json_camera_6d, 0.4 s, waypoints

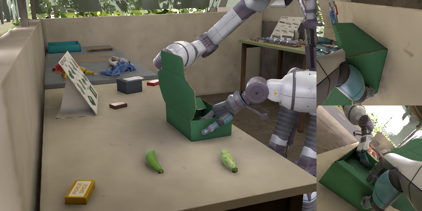R 88 -6 1543, -1 100 -10, 34 -9 -93, 44, tips 21 26 153, 30 90 155, 6 90 155. L 175 97 1337, -73 66 -17, 29 7 -96, 5, tips 16 -37 153, 28 -63 153, 6 -61 151. Base. Camera 1285, -3 -96 -28
{"right": {"position": [0.088, -0.006, 1.543], "rotation": [0.939, 0.040, 0.342, 0.344, -0.091, -0.934], "gripper": 0.044, "thumb": [0.021, 0.026, 0.153], "index": [0.030, 0.090, 0.155], "middle": [0.006, 0.090, 0.155]}, "left": {"position": [0.175, 0.097, 1.337], "rotation": [0.619, 0.747, 0.242, 0.288, 0.070, -0.955], "gripper": 0.005, "thumb": [0.016, -0.037, 0.153], "index": [0.028, -0.063, 0.153], "middle": [0.006, -0.061, 0.151]}, "base": [0.000, 0.000, 0.000]}

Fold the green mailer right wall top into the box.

{"right": {"position": [0.083, 0.010, 1.545], "rotation": [0.898, 0.224, 0.378, 0.370, 0.078, -0.926], "gripper": 0.032, "thumb": [0.022, 0.034, 0.152], "index": [0.030, 0.084, 0.154], "middle": [0.006, 0.088, 0.154]}, "left": {"position": [0.173, 0.110, 1.342], "rotation": [0.585, 0.777, 0.233, 0.292, 0.067, -0.954], "gripper": 0.000, "thumb": [0.024, -0.064, 0.145], "index": [0.029, -0.050, 0.147], "middle": [0.006, -0.060, 0.150]}, "base": [0.000, 0.000, 0.000]}
